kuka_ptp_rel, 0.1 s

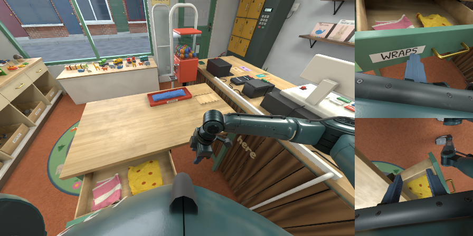R joints 72 35 -91 114 74 -77 -14, 371 -66 896, -1 16 -99, -100 -6 0, 50. L joints 7 62 -120 101 -81 -90 141, 128 314 734, 90 -12 -41, -14 -99 -1, 0. Torso joints 436. Base. Head 2 44. Camera 111 3 1367, 72 3 -69, 4 -100 0

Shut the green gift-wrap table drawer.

L: PTP_REL {A1 -0.07, A2 -0.30, A3 0.10, A4 -0.27, A5 0.10, A6 -0.07, A7 0.14}
